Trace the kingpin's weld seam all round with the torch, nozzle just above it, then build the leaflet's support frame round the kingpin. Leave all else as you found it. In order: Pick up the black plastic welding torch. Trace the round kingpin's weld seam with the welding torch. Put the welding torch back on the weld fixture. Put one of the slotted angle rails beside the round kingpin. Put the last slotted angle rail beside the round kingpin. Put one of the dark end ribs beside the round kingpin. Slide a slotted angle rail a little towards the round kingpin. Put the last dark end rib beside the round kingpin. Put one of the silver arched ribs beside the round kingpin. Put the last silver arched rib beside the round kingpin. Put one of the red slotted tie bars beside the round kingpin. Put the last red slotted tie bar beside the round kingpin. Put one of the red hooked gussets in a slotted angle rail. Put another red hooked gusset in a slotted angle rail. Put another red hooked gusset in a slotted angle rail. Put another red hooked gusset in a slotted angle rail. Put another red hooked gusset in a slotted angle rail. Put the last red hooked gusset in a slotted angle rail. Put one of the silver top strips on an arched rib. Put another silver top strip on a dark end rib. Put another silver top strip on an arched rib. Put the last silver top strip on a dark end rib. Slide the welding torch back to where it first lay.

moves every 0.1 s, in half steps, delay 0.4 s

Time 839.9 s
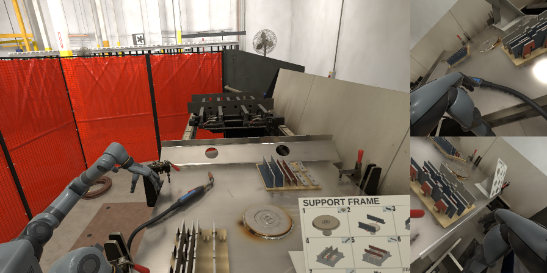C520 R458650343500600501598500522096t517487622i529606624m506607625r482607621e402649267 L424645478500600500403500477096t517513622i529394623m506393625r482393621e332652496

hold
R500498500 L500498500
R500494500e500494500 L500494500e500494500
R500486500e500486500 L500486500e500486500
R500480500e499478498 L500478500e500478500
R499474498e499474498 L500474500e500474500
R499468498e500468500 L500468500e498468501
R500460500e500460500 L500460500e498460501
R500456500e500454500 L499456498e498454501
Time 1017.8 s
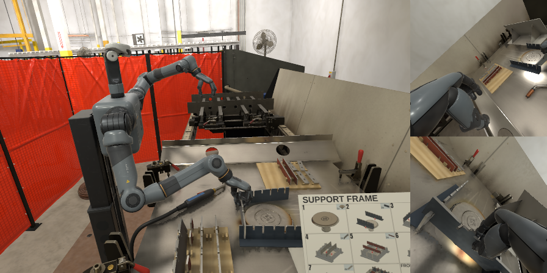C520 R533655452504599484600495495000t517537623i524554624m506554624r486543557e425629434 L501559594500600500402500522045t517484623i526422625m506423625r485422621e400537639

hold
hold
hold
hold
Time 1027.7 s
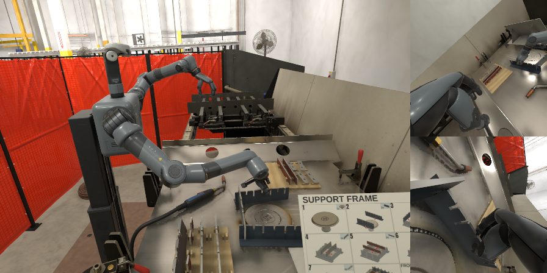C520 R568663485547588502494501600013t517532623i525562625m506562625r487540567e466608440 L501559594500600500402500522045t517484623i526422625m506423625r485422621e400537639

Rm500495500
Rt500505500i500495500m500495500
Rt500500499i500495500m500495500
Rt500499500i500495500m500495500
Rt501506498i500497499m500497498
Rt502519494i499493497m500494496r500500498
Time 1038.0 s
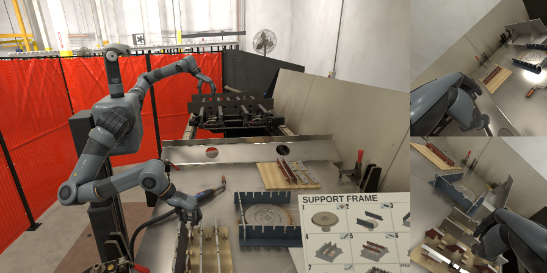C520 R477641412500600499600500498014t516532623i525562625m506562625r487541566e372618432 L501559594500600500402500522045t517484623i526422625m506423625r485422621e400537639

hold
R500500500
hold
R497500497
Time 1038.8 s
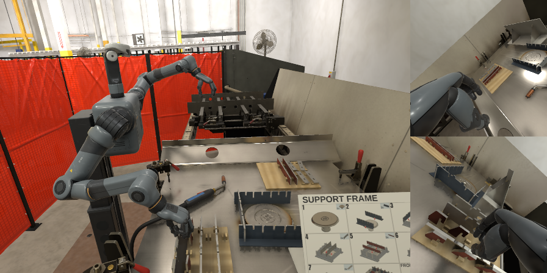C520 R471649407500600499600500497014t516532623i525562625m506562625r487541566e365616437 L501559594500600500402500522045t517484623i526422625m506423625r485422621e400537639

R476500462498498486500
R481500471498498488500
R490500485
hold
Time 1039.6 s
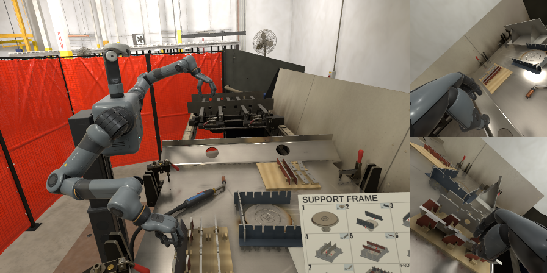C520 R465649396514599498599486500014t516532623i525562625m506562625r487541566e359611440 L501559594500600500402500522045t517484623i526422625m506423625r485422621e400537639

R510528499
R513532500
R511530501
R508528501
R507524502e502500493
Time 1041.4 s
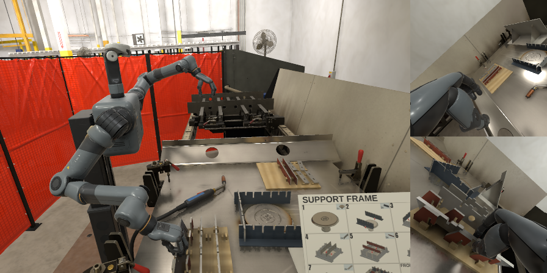C520 R469658396514599498599486500005t516536624i524557625m506557625r487541566e361613439 L501559594500600500402500522045t517484623i526422625m506423625r485422621e400537639

Ri499484494m500486493r500500497
hold
Rr500500497
hold
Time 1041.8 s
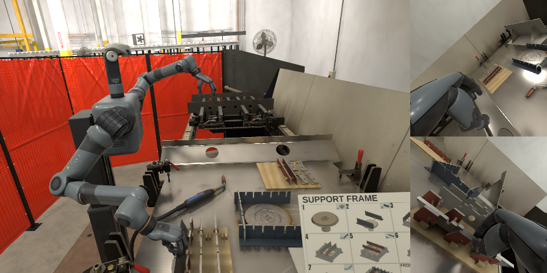C520 R469658396514599498599486500001t516538623i524555624m506556624r487541564e361613439 L501559594500600500402500522045t517484623i526422625m506423625r485422621e400537639

Rr500501497
R502500496
R505502490
R504502483t504528487i499485493r500501498
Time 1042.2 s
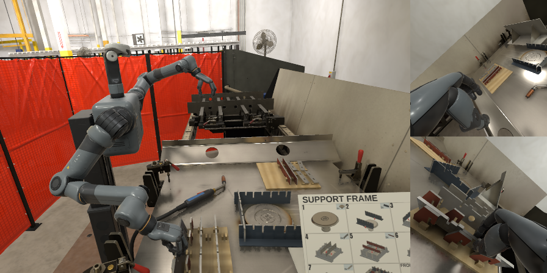C520 R468658396514599498599486500000t516538623i524555625m506555624r487541561e361613439 L501559594500600500402500522045t517484623i526422625m506423625r485422621e400537639

R502502480
R500502479
R499502480
R499502480
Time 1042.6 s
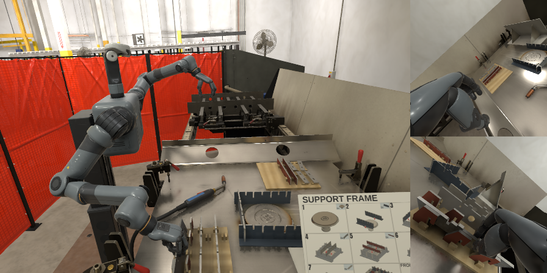C520 R469658396514599498599486500000t516538623i524555625m506555624r487542558e362613439 L501559594500600500402500522045t517484623i526422625m506423625r485422621e400537639

R499502483
R498500488
R499502493
hold
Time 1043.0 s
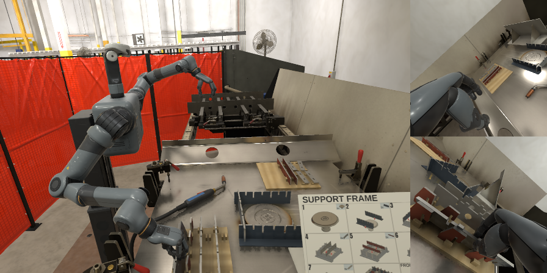C520 R469658392514599498599486500000t516538623i524555625m506555625r486542556e363613436 L501559594500600500402500522045t517484623i526422625m506423625r485422621e400537639

hold
hold
hold
Rt504524489i499487494m500489494
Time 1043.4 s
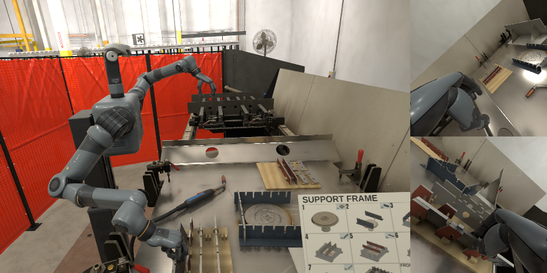C520 R469658390514599498599486500000t516538623i524555625m506555625r486542556e363613435 L501559594500600500402500522045t517484623i526422625m506423625r485422621e400537639

Rt502510497i500495498m500495498
Rt500499500i500501500m500501500
Rt500499500
Rt500499500i500502500m500502500
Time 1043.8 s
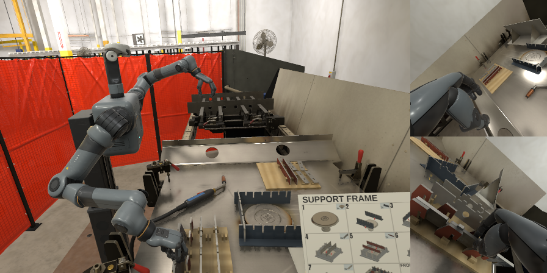C520 R469658390514599498599486500000t516538623i524554625m506555625r486542556e363613435 L501559594500600500402500522045t517484623i526422625m506423625r485422621e400537639

Rt500499500i500502500m500502500
Rt500496500i500505500m500505500r500500501
Rr500499505
Rt501496500
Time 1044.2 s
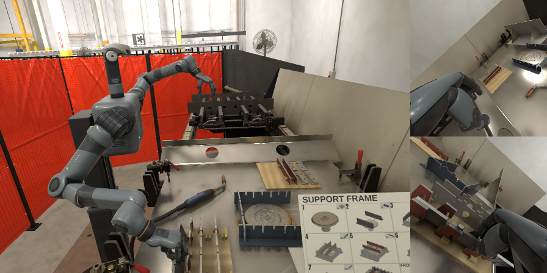C520 R469658390514599498599486499004t516536624i524556625m506556625r486542556e363613435 L501559594500600500402500522045t517484623i526422625m506423625r485422621e400537639

Rt501499500r500499505
Ri500501500r500499505
Rt500501500r500499505
hold
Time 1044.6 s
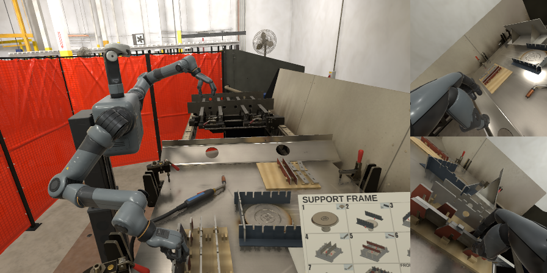C520 R469658390514599498599486499011t516533624i525560625m506561625r487542558e363613435 L501559594500600500402500522045t517484623i526422625m506423625r485422621e400537639

R500500506r500500502
R499500514
R498500520
R500500521
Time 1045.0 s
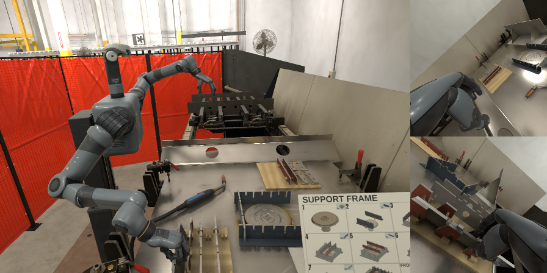C520 R469658390514599498599486499014t517531624i525562625m506562625r487540565e363613435 L501559594500600500402500522045t517484623i526422625m506423625r485422621e400537639

R500500521
R500500518
R500500513 L500500500
hold
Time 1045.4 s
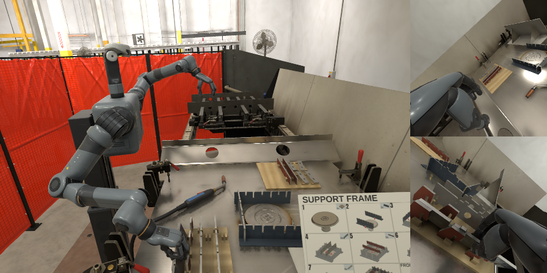C520 R469658392514599498599486499013t517532624i525562625m506562625r487540566e362613436 L501559594500600500402500522045t517484623i526422625m506423625r485422621e400537639

hold
hold
R502502499500500503500
R503504500500498506500
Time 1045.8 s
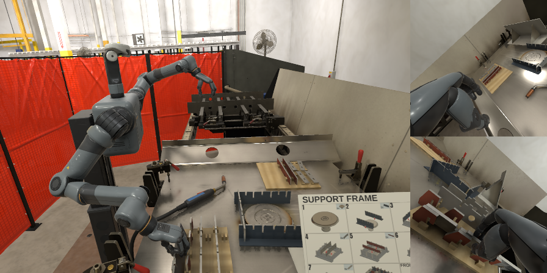C520 R469658396514599498599486499013t517532624i525562625m506562625r487540566e362613439 L501559594500600500402500522045t517484623i526422625m506423625r485422621e400537639

R503504500
R503504500501500504500
hold
hold
hold
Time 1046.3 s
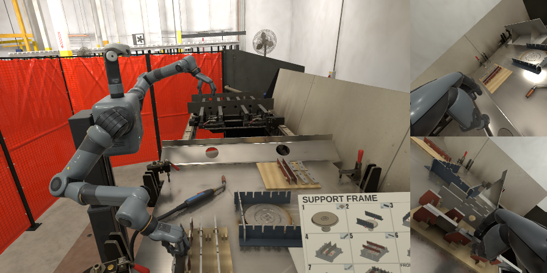C520 R469658396512599498599488500013t517532624i525562625m506562625r487540566e362613438 L501559594500600500402500522045t517484623i526422625m506423625r485422621e400537639

Rt500505500i500495500m500495500
hold
Rt500505500i499495500m500494500
Rt500500499i499494500m500494500
Ri499495500m500494500
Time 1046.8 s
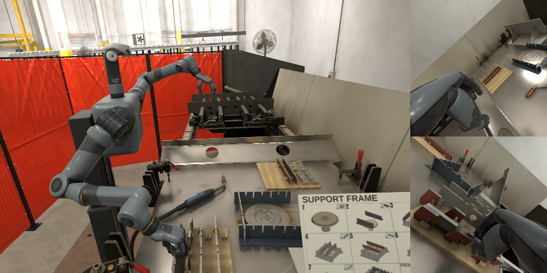C520 R469659396510599498599490500013t517532624i525562625m506562625r487540566e363614437 L501559594500600500402500522045t517484623i526422625m506423625r485422621e400537639

Rt501507498i500497499m500497498
Rt502520494i500494497m500494496r500500498
Rt504530488i499490494m500490492r500500497
Rt504530487i499487494m500487493
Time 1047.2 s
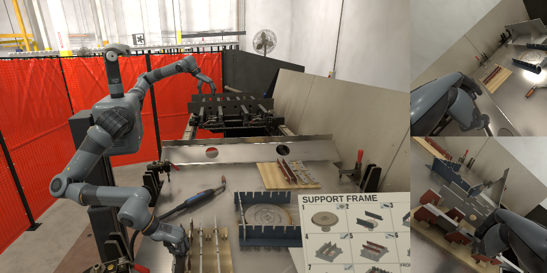C520 R469659396510599498599490500005t517535624i524556625m506556625r487540566e363614437 L501559594500600500402500522045t517484623i526422625m506423625r485422621e400537639

R500500500i499486493m500486492r500500497
Ri499485494r500500497
hold
Rr500500497
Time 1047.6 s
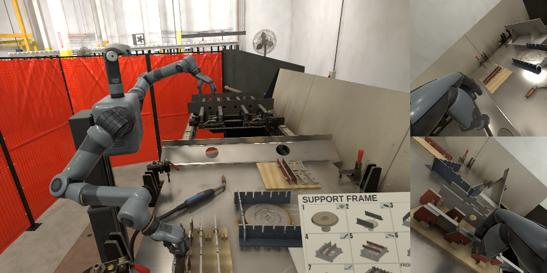C520 R469659396510599498599490500001t516538623i524555625m506555625r487540565e363614437 L501559594500600500402500522045t517484623i526422625m506423625r485422621e400537639

hold
R504496499498500501500
R510488499498500504500r500501498
R514478498499500508500
